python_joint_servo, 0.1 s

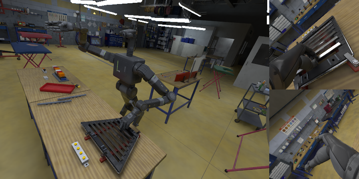R joints 106 48 -59 104 -142 84 -42, 552 -242 1531, 87 47 -11, 47 -88 -1, 96, tips 15 -12 123, 21 106 124, 4 106 125, -13 107 122, -28 104 102. L joints -38 49 20 125 42 -46 14, 318 382 901, 12 -5 -99, -99 7 -12, 11, tips 14 -37 125, 21 -64 127, 3 -62 126, -10 -40 66, -22 -39 60. Torso joints 392. Base. Camera 852 894 1587, -68 -60 -43, -70 70 15
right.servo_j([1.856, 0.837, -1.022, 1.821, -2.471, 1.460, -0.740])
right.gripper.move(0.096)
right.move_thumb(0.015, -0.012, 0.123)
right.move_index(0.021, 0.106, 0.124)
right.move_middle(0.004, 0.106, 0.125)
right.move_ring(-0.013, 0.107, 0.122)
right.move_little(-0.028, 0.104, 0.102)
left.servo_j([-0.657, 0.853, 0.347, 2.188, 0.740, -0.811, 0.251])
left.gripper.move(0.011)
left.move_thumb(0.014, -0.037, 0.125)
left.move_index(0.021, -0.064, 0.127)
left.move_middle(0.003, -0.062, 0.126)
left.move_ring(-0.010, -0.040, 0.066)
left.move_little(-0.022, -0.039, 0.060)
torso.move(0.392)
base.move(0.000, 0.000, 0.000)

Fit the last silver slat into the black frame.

left.servo_j([-0.657, 0.851, 0.346, 2.188, 0.738, -0.811, 0.251])
left.gripper.move(0.010)
left.move_little(-0.021, -0.039, 0.060)
